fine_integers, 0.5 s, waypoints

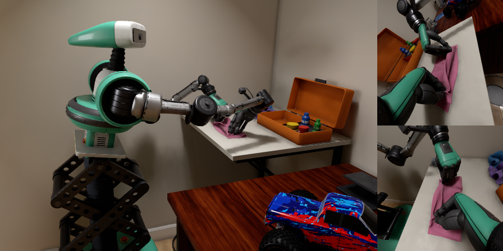R 575 -60 28, -57 0 -82, 22 97 -15, 0, tips 14 41 125, 23 51 126, 5 46 124, -12 46 122, -28 49 110. L 582 100 27, 0 0 -100, -52 85 0, 0, tips 14 -41 125, 22 -53 127, 4 -47 124, -13 -47 122, -27 -49 109. Base. Camera -102 -1298 498, 33 89 -31, 94 -35 1
57470,-5951,2810,-3345,-25101,1021,0,1445,4092,12491,2276,5061,12579,466,4553,12448,-1216,4648,12181,-2762,4901,10952,58160,9977,2664,-8519,30206,-22,0,1376,-4146,12461,2194,-5344,12658,401,-4678,12432,-1272,-4716,12161,-2710,-4907,10936,0,0,0

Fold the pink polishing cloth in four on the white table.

57400,-6138,2810,-3327,-25092,1037,33,1640,5753,11882,2028,3937,12165,433,4339,12351,-1220,4732,12168,-2750,4944,10913,58160,9977,2464,-8494,30220,3,29,1647,-5746,11866,2019,-4131,12254,426,-4519,12376,-1264,-4769,12158,-2746,-4981,10935,-2,10,2
